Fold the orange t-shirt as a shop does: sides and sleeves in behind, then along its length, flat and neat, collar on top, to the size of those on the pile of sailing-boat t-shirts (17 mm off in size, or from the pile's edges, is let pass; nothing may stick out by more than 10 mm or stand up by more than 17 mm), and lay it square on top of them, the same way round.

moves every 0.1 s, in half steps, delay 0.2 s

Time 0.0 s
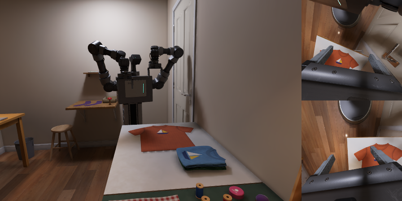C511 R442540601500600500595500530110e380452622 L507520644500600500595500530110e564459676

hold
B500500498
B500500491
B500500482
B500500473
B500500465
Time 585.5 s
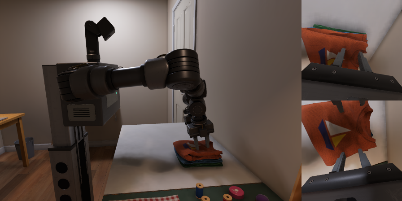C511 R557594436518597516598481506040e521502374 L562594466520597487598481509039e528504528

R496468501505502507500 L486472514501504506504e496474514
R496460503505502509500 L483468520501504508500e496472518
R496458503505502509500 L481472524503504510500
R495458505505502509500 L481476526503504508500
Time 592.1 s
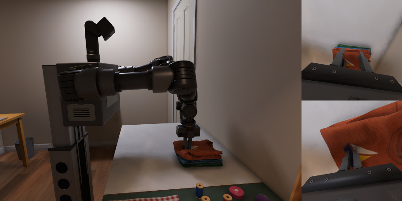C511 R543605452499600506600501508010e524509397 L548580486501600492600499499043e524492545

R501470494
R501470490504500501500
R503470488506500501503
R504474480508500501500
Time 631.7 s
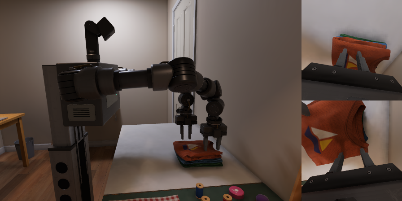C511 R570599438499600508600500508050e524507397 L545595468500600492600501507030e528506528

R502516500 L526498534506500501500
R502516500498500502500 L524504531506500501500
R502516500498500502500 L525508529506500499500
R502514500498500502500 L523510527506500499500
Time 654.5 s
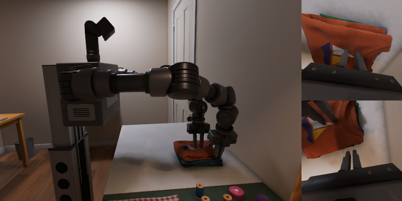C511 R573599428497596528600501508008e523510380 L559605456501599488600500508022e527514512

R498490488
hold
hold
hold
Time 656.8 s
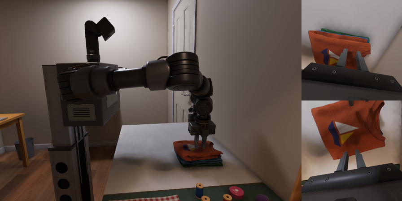C511 R552594437499599516600499507026e522503378 L564595470501600493600500508027e528507522

R481510520494500499500 L509510527504500501500
R488514515494500499500 L505518521504500501500
R493520511 L504522515
R495526509496500499500 L503526510502500498500
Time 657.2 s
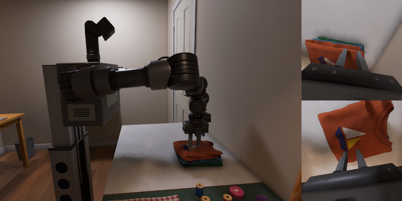C511 R548596442499599512600500507026e523504383 L566597477500600496600500508030e528508523

R495526505 L501526506
R498524504 L500524502502500500500
R500520500498500500500 L500520500502500500500
R500518498 L500516498502500500500
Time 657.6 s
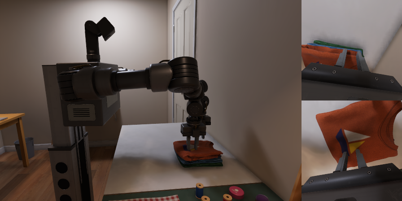C511 R547601443499600509600500507026e523507386 L566602479501600497600499508030e528511523

R500512498 L501512496
R500508500 L501508496
R500504500
hold
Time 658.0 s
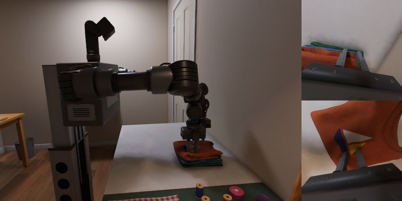C511 R547604443499600508600500507026e524509387 L567605478500600498600500508030e528513521

hold
R500502500
hold
R500504500
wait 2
R500504500
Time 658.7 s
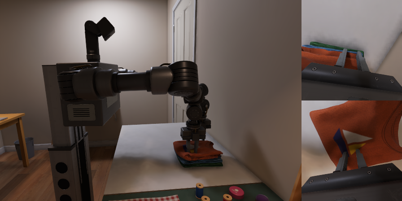C511 R547604443500600508600500507026e524510387 L567606478501600498600500508030e528513521

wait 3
L500504500
R500504500 L500506500
L502506498
L502504498
hold
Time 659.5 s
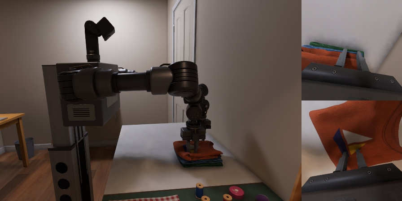C511 R547605443500600508600500507026e524510387 L567606478501600498600500508030e528514521

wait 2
R500506500
hold
R500504500 L500502500
L500504500
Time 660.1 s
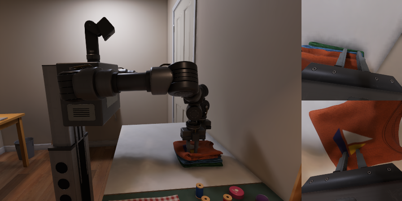C511 R547605443500600508600500507026e524510387 L567607478501600498600500508030e528514521

hold
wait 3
L501502496
L501504494
L501502492
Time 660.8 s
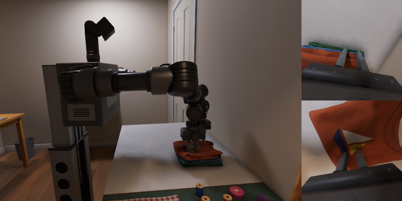C511 R547605443500600508600500507026e524510387 L567607478501600498600499508030e528514521

L501502492
L503502490
L501502492
L501502490
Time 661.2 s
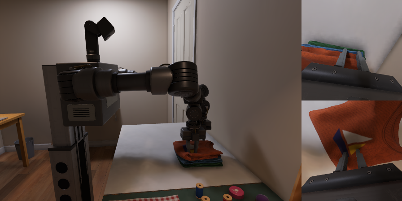C511 R547605443500600508600500507026e524510387 L567607477501600498600500508030e528515519

L501502492
L501502492
hold
hold
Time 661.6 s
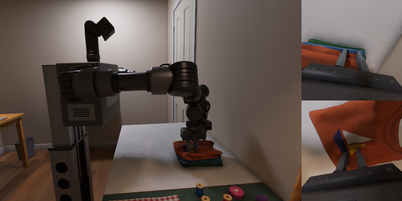C511 R547605443500600508600500507026e524510387 L567607475501600498600500508030e527515517

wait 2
L502498500
L502492502
L501484508
L498478514
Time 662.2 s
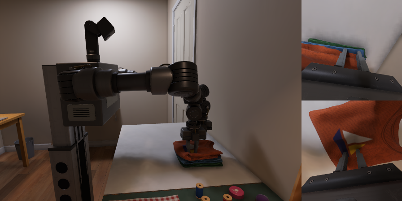C511 R547605443500600508600500507026e524510387 L567606475501600498600500507030e527514517

L497474512498500502500
L495472507
R500506500 L496470503496500499500
L494470499496500499503
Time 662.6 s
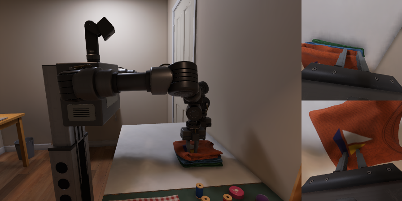C511 R547605443500600508600500507026e524510387 L566601477500600497600500508030e528511521

L490472497
R500504500 L491474495500500500504
L489476489500500500500
L488476484500500500503
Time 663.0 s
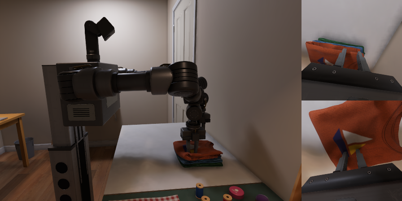C511 R547605443500600508600500507026e524510387 L565595477501600496600500508036e528507525

L486480480e497476490
L487482478e496468485
L490486481
L494490485
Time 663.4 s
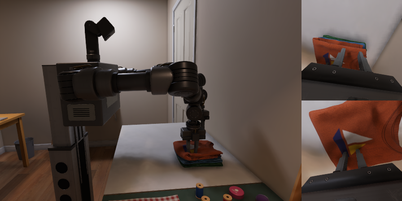C511 R547605443500600508600500507026e524510387 L562591473501600496600499508039e527502523

L497496494
L498500498
hold
hold
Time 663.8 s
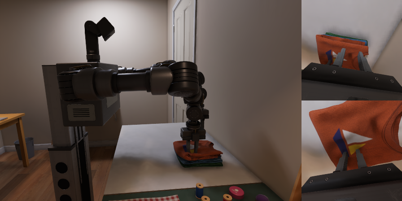C511 R547605443500600509600499508026e524510387 L561589471501600495600500507039e527501522

L502500502500500502504
L503500508500498502509
R500502500 L502498518498498500500
R500498500500500502503 L501496524498500500504
R500490500502500502500 L498492532
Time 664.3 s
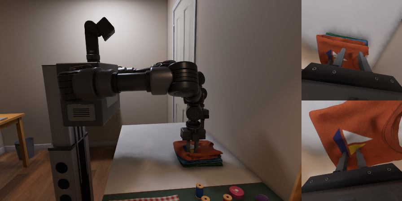C511 R547605443500600509600500507026e524510387 L561589472500600495600501508048e527501524

R500480498504500502507 L493488537498502500500
R502466498506502501500 L487484543498504500500
R504456499506502501506 L482480544498504500500
R506450501508502501500 L479480540498504500500
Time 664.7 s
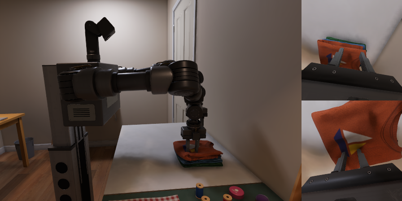C511 R547602443498599510600501507033e523507385 L560588479500600493600500507050e527499533

R506448501508502501508 L480484534498504500500
R508448503508504501500 L483486526498504500500
R507448507508506503507 L485488522
R509446509508506503500 L485490520498502500500
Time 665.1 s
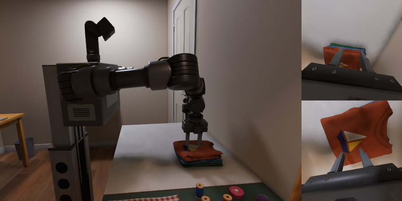C511 R548591443499599516600501506047e522502381 L556584487500600492600500504050e525497543

R511446511508506501508 L485490520498504500500
R512444514508504501500 L486490516
R512444516508504503505 L486492512500504500500
R512448516508504503500 L487496508
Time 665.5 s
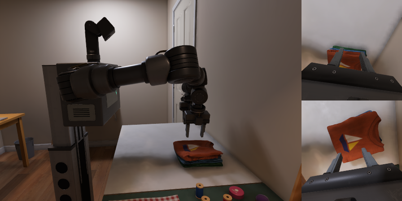C511 R550580445498598521600502501062e521496379 L553582491501600491600499502050e524495549

R510454513506504501503 L491496507
R508464513504504501500 L494498503498502500500
R507472509
R503486504502502500500 L496500499
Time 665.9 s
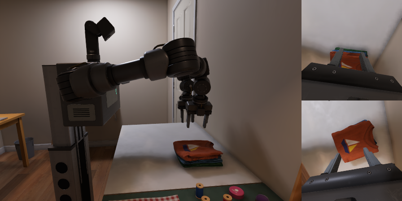C511 R553570448498597526600503499070e520492380 L551581493501600491600499500050e523495552

R500496502
hold
hold
hold
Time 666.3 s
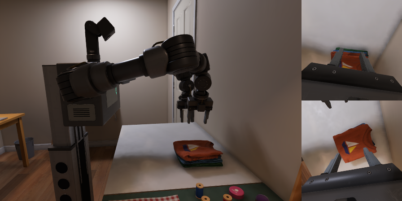C511 R553567449498596527600503497070e520491380 L551581493501599490600499499050e523495552

R492500499 L490500501500500500503e498492500
R482500496500500500503 L478500499500500500506
R471498490 L462498497
R461498487 L450496496500500500510
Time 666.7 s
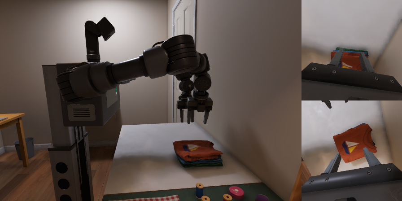C511 R552568449498596527600503497070e520491379 L549581493501599490600499499050e523494553

R455498486 L442496495
R453498488 L438498494500500500504
R451498488 L436498496
R451500486500498500504 L436498496500500502505
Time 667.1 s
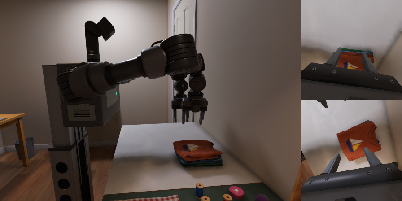C511 R544567447498596527600503497073e518491373 L539580492501599490600499500064e522494555

R451500488 L438498496
R451498488500500500505 L438498494502500502505
R451498488e491494477 L436498494e501488492
R453498486e491494479 L436496494500502500504
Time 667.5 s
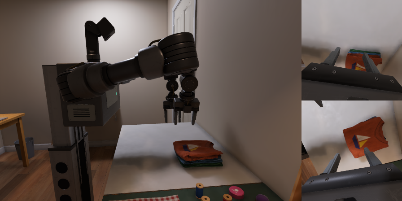C511 R534567444498596527600502498078e516492367 L526580491501599490600499500074e522494556

R455500486e491494477 L440496496
R457500489 L444498497
R467498492 L456500496
R476498495502500502503 L470500498
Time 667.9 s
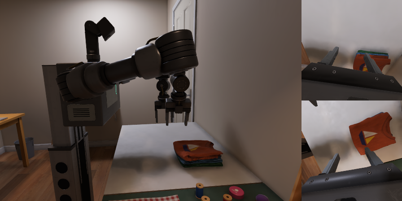C511 R525567441498596527600502498078e514490363 L513579490501600490600499499079e522492554

L486500498
hold
hold
hold
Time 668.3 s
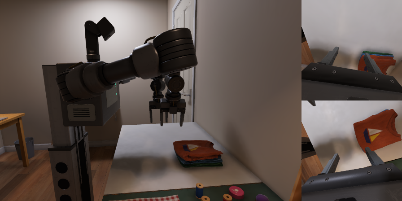C511 R521567440498596528600503498081e514491361 L508579490501600490600499499079e522491552

hold
R498500500
hold
hold
hold
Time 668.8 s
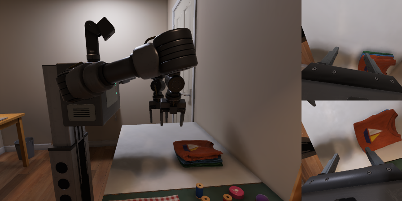C511 R520567441497596528600503498081e514491361 L508579490500600490600499499079e522491552

hold
hold
hold
hold
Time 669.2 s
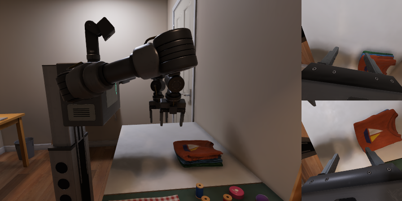C511 R520567441497596528600503498081e514491361 L508579490500600490600500499079e522491552

hold
hold
hold
hold
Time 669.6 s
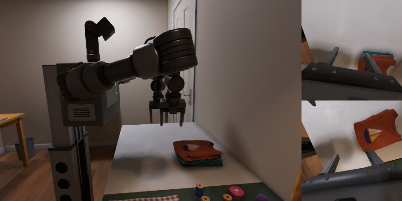C511 R520567440497596528600503498081e514491361 L508579490500600490600499499079e522491552

done
